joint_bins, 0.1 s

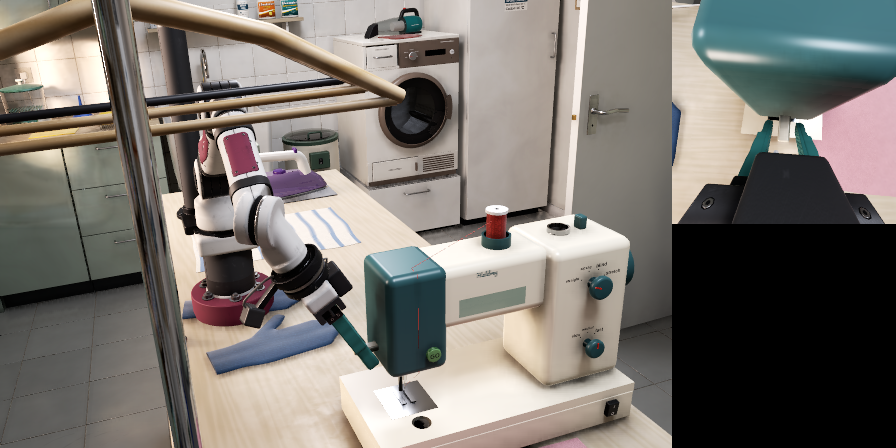R joints 91 49 67 9 81 -128, 111 -510 1060, 50 0 -87, 0 -100 0, 32. Camera -126 -1206 1527, 27 89 -36, 95 -31 -6

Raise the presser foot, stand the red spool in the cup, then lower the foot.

129 127 127 127 130 128 103
